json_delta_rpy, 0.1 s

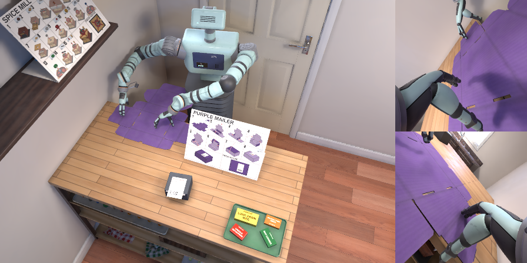R 332 -499 903, 5 0 -100, 100 -3 5, 81, tips 13 -11 103, 18 89 104, 3 89 105. L 449 -213 932, 24 -1 -97, -27 96 -8, 81, tips 12 11 103, 17 -90 104, 3 -90 105. Base. Camera 1622 237 2446, -60 -13 -79, -17 98 -3

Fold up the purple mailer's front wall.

{"left": {"position": {"x": -2.8, "y": 13.5, "z": -0.2}, "rotation": {"roll": -0.9, "pitch": 1.1, "yaw": 5.9}}}
